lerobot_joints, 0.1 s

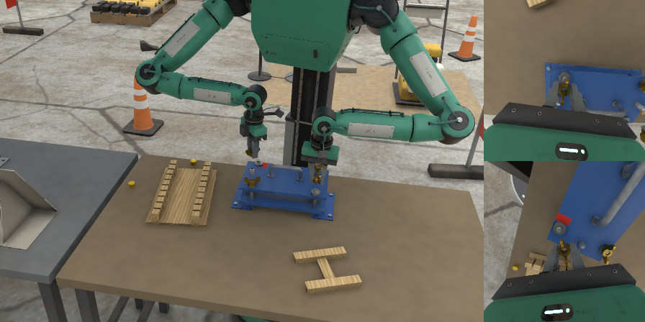R joints 47 31 -96 127 43 -90 -43, 295 -72 1006, 1 0 -100, 63 77 0, 23. L joints 30 46 -71 126 43 -90 81, 347 178 1003, 0 0 -100, 15 -99 0, 23. Torso joints 911. Base. Camera 1626 506 1879, -77 -36 -53, -43 90 1
{"right_j1.pos": 46.8, "right_j2.pos": 31.5, "right_j3.pos": -96.2, "right_j4.pos": 126.8, "right_j5.pos": 42.9, "right_j6.pos": -90.1, "right_j7.pos": -43.2, "right_grip.pos": 21, "left_j1.pos": 29.7, "left_j2.pos": 46.4, "left_j3.pos": -70.5, "left_j4.pos": 126.4, "left_j5.pos": 42.6, "left_j6.pos": -90.4, "left_j7.pos": 81.3, "left_grip.pos": 21, "t1.pos": 911.0, "forward.pos": 0.0, "left.pos": 0.0, "turn_left.pos": 0.0}

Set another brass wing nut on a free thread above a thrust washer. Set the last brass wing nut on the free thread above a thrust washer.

{"right_j1.pos": 46.1, "right_j2.pos": 28.6, "right_j3.pos": -98.5, "right_j4.pos": 127.4, "right_j5.pos": 41.1, "right_j6.pos": -91.5, "right_j7.pos": -43.9, "right_grip.pos": 0, "left_j1.pos": 29.7, "left_j2.pos": 46.4, "left_j3.pos": -70.5, "left_j4.pos": 126.4, "left_j5.pos": 42.6, "left_j6.pos": -90.4, "left_j7.pos": 81.2, "left_grip.pos": 0, "t1.pos": 911.1, "forward.pos": -0.1, "left.pos": -0.1, "turn_left.pos": 0.0}
